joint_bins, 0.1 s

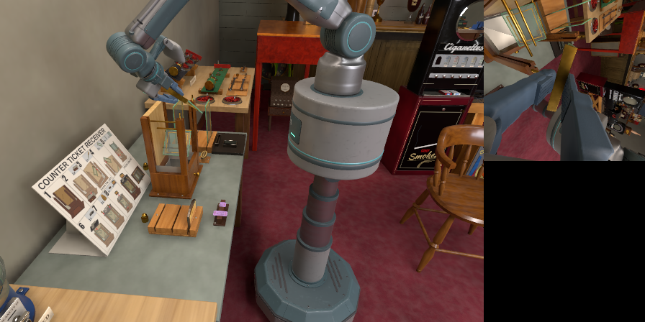R joints -15 54 81 -34 85 -103, 569 4 431, -36 -68 -64, -56 -40 73, 15. Torso joints 393. Base. Camera 414 949 743, -6 -85 -52, -100 5 2

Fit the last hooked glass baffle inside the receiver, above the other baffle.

130 126 133 119 118 111 0 128 128 128 128
